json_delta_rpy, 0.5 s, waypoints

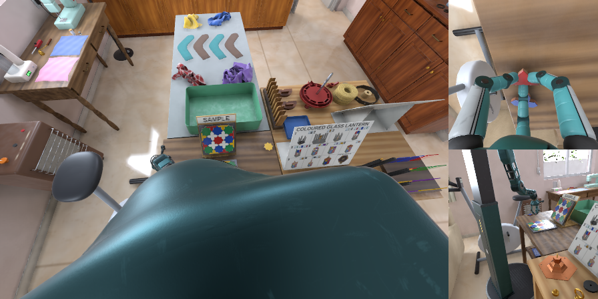R 466 190 19, 0 0 -100, -82 -58 0, 14, tips 0 -18 151, 15 9 151, -10 6 152. Base. Camera 85 -24 909, 37 -16 -91, -40 -92 0

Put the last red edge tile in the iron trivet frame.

{"arm": {"position": {"x": -27.6, "y": -33.1, "z": 31.3}, "rotation": {"roll": 0.0, "pitch": 0.0, "yaw": 0.5}, "grip": 0.00, "thumb": {"thumb_x": 0.0, "thumb_y": 4.0, "thumb_z": -2.0}, "index": {"index_x": -6.2, "index_y": -2.8, "index_z": -2.7}, "middle": {"middle_x": 7.0, "middle_y": -4.0, "middle_z": -4.0}}}
